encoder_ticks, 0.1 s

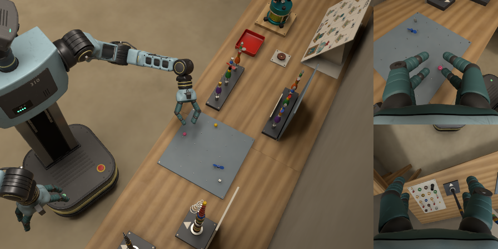R joints 129 33 -111 81 -59 97 134, 499 -172 1132, 0 0 -100, 0 100 0, 112, tips 19 -66 131, 19 66 131, -19 66 131, -19 -66 131. L joints -13 36 37 99 82 -76 35, 461 451 878, 67 -43 -60, -54 -84 0, 25, tips 19 21 131, 19 -21 131, -19 -21 131, -19 20 131. Torso joints 665. Base. Camera 966 -86 2239, -32 34 -88, 66 75 5
3518,2426,787,2972,1380,3156,3573,112,19,-66,131,19,66,131,-19,66,131,-19,-66,131,1903,2462,2467,3180,2977,1186,2449,25,19,21,131,19,-21,131,-19,-21,131,-19,20,131,665,0,0,2048

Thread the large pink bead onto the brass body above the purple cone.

3518,2427,788,2973,1380,3156,3574,112,19,-66,131,19,66,131,-19,66,131,-19,-66,131,1942,2448,2396,3116,2994,1196,2357,25,19,20,131,19,-20,131,-19,-20,131,-19,20,131,665,0,0,2048
